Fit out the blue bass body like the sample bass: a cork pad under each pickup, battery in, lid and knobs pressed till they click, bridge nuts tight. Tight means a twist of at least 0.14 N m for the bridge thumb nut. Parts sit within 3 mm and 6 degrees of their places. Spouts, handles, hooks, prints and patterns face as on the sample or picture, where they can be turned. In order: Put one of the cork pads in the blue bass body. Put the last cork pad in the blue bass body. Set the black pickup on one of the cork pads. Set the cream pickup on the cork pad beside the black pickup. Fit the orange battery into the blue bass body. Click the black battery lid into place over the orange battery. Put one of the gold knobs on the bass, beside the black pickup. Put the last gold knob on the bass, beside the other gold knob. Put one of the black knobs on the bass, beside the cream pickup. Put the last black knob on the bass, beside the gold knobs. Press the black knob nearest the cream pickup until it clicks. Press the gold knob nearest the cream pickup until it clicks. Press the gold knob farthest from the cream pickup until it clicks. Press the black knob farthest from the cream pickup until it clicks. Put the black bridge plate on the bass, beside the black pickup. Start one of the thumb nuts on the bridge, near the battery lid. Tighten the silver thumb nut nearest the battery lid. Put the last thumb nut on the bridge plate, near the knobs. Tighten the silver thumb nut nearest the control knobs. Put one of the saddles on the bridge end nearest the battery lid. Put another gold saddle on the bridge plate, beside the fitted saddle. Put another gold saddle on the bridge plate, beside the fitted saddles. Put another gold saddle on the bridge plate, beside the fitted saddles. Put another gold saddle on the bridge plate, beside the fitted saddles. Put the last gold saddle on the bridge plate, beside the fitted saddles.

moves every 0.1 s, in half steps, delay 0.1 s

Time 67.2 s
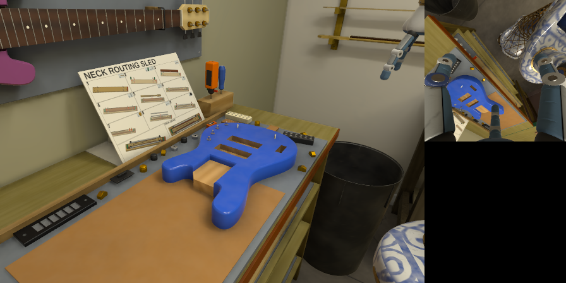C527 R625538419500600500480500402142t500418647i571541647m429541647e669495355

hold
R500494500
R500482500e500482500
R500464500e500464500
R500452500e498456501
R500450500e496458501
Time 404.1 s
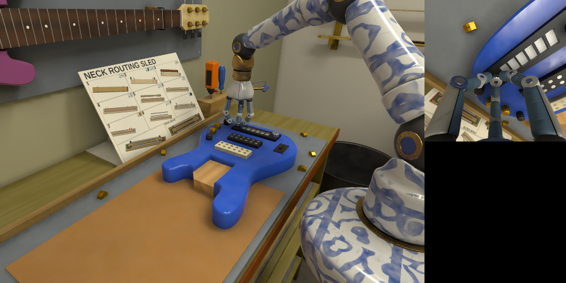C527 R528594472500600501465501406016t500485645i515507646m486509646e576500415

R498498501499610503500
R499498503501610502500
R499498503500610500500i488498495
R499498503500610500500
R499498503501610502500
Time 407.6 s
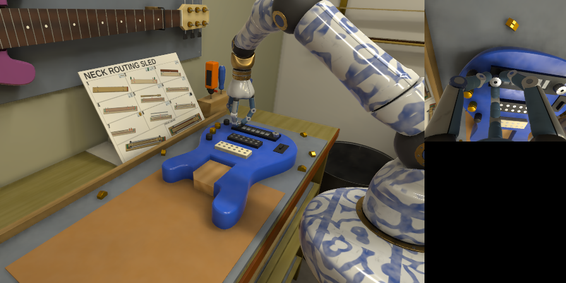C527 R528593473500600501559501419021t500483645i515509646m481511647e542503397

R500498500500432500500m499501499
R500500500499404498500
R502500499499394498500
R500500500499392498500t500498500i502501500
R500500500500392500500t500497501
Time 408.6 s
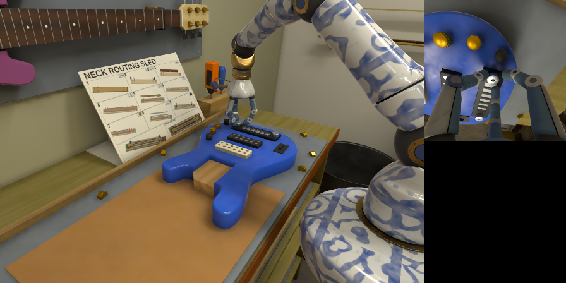C527 R528593473500600501566499575029t500478646i519511646m480512646e552498402

R500498500499392498500t500499500
R500500500499392498500i501500500
R500500500500392500500
R500500500500392500500
R500500500499392498500
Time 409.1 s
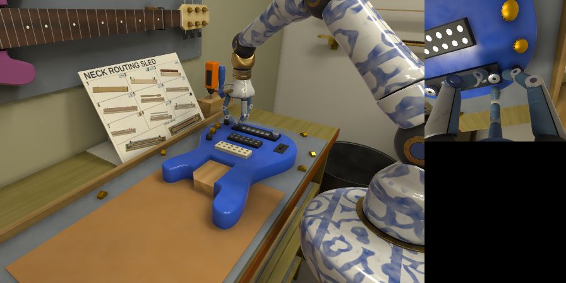C527 R528593473500600501471499596030t500477646i520511646m480512646e559497405

R500500500499392498500
R500500500500392500500
R500500500500392500500
R499498498499392498500
R499500498501392497500
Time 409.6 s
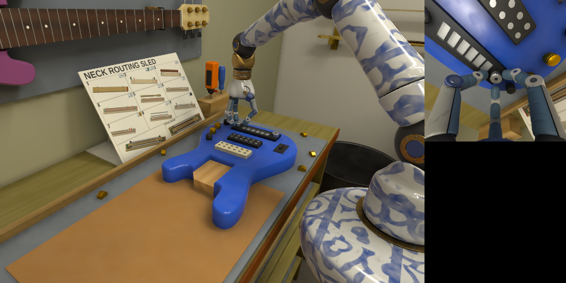C527 R528593473500600501403499525030t500477646i520511646m480512646e565497409

R500500500500392500500
R500500500500390500500
R500500500500392500500
R499500498499392498500
R500500500501392497500
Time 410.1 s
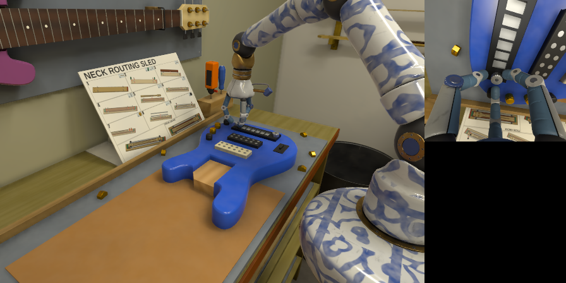C527 R528593473500600501428500430030t500477646i520511646m480512646e572498412

R500500500502392499500
R500500500500392500500
R500500500500392500500
R500500500500392500500
R499500498500400500500
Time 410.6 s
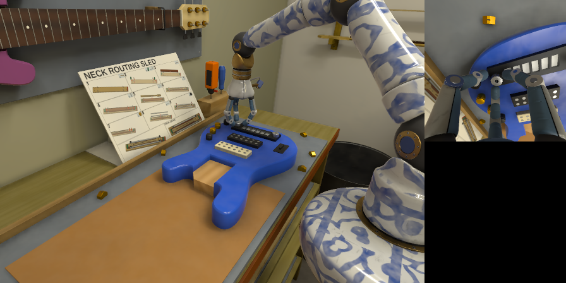C527 R528593473500600501522501403030t500477646i520511646m480512646e577500416

R500502500500430500500e520512514
R500504500500460500500
R500504500500482500500
hold
hold
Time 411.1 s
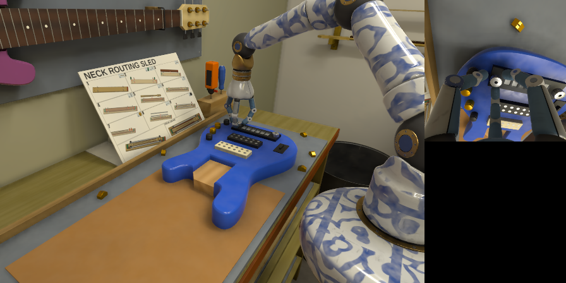C527 R528594473500600501564501424030t500477646i520511646m480512646e581503419

hold
R502498499500502500500t500506500i495498500m504497500
R500498500500504500500t500511500i490495500m509494500
R500500500500508500500t500503499i497498499m503498499
R500500500500512500500t500501500i499500500m500500501
R500500500500518500500t500501499i498499499m503499499
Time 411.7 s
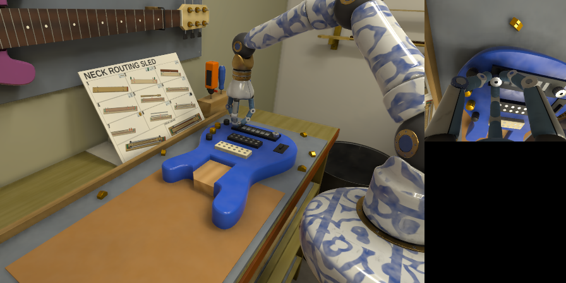C527 R528594473500600501562501421018t500484647i515509647m484509647e581503419

R500500500500532500500t500506499i493496498m507496498
R500500500500564500500t500509497i489494496m512493495
R500500500500594500500
R501500502500608500500t500507497i489495495m511493494
R501500502501610502500t500507497i489495494m511492494
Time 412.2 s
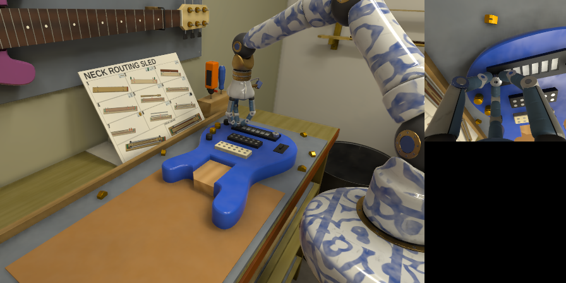C527 R528594472500600501508501400016t500486646i514507646m485510647e578501417

R498500501501610502500
R498500501500610500500i488495494
R499500503498612501500
R499498503501610502500
R499498503501610502500
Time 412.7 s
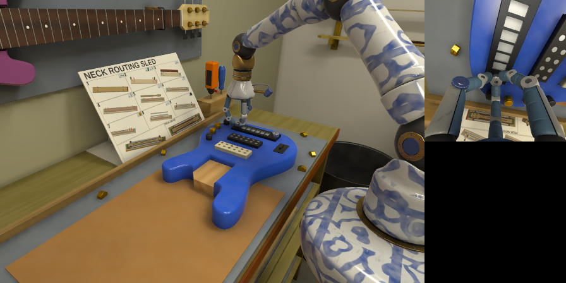C527 R528594472500600501418500443016t500486646i515507646m486510646e572498413

R498500505500610500500i487497494m509492494
R498500505500610500500
R499500504501612502500
R499498504501612502500t500508496i486499494m508493495
R500498506501610502500
